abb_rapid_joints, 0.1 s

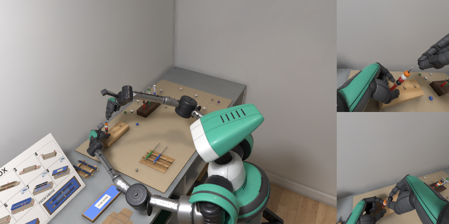R joints 122 20 -75 62 56 -93 95, 733 -119 191, 31 28 -91, 64 -77 -2, 4, tips 16 31 125, 17 56 126, 7 44 68, -10 42 60, -21 40 54. L joints 99 9 -65 44 106 -44 29, 748 -98 80, -15 -85 -50, -98 18 0, 11, tips 15 -28 125, 15 -65 125, 6 -43 74, -10 -41 66, -22 -39 60. Torso joints 124. Base. Camera 10 905 1092, 29 -76 -58, -93 -36 1
T_ROB_R: MoveAbsJ [122.5,19.7,-75.2,62.1,56.3,-93.1,94.7], vmax, fine, tool0;
T_ROB_R: g_MoveTo 3.9;
T_ROB_R: Set_thumb [15.6,31.3,124.8];
T_ROB_R: Set_index [16.6,56.3,126.0];
T_ROB_R: Set_middle [6.6,44.0,67.6];
T_ROB_R: Set_ring [-9.7,41.6,60.3];
T_ROB_R: Set_little [-21.4,40.1,54.2];
T_ROB_L: MoveAbsJ [99.2,8.6,-65.0,43.6,105.8,-43.5,28.9], vmax, fine, tool0;
T_ROB_L: g_MoveTo 11.1;
T_ROB_L: Set_thumb [14.9,-28.1,124.6];
T_ROB_L: Set_index [15.2,-65.5,125.2];
T_ROB_L: Set_middle [6.0,-43.1,74.2];
T_ROB_L: Set_ring [-10.0,-40.5,66.0];
T_ROB_L: Set_little [-21.5,-39.1,59.7];
Set_torso [123.8];
Set_base [0.0,0.0,0.0];

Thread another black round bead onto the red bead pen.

T_ROB_R: MoveAbsJ [121.1,19.5,-74.5,61.4,56.5,-91.6,95.5], vmax, fine, tool0;
T_ROB_R: g_MoveTo 0.0;
T_ROB_R: Set_thumb [15.5,37.9,122.7];
T_ROB_R: Set_index [17.3,50.5,124.9];
T_ROB_R: Set_middle [6.6,43.9,67.7];
T_ROB_R: Set_ring [-9.8,41.7,60.4];
T_ROB_R: Set_little [-20.8,40.1,54.6];
T_ROB_L: MoveAbsJ [99.2,8.7,-65.1,43.7,105.8,-43.5,29.0], vmax, fine, tool0;
T_ROB_L: g_MoveTo 11.6;
T_ROB_L: Set_thumb [15.0,-28.1,124.6];
T_ROB_L: Set_index [14.9,-65.8,125.1];
T_ROB_L: Set_middle [5.7,-43.5,73.6];
T_ROB_L: Set_little [-20.9,-39.5,59.0];
Set_base [-0.1,0.1,0.0];
